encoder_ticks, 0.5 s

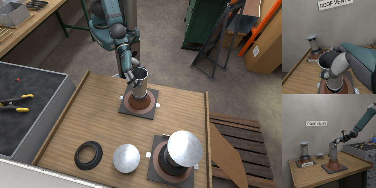R joints -79 17 125 -21 63, 130 581 222, -43 64 -64, 83 56 0, 65, tips 15 8 124, 21 86 125, 4 90 125. Torso joints 664. Base. Camera 382 941 729, -32 -47 -82, -83 55 1
1144,2244,3468,1804,2768,65,15,8,124,21,86,125,4,90,125,664,0,0,2048

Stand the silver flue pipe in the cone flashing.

1143,2265,3474,1773,2766,50,16,16,124,21,82,125,4,87,125,664,0,0,2048
